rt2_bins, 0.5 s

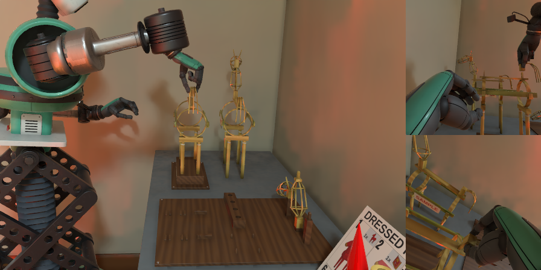R 501 -19 355, 10 6 -99, 93 -36 7, 5, tips 15 31 124, 16 58 126, 7 44 64, -9 41 57, -20 39 54. L 336 238 221, 60 -73 -33, -65 -20 -74, 13, tips 15 -33 124, 21 -61 125, 4 -61 125, -12 -62 122, -28 -63 109. Base. Camera 42 -1172 524, 39 88 -26, 92 -39 4

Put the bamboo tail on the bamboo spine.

0 128 128 118 128 128 128 255 128 128 128 128 128 128 128 128 128 128 128 128 128 128 128 128 128 128 128 128 128 219 128 128 128 128 128 128 128 128 128 128 128 128 128 128 128 128 128 128
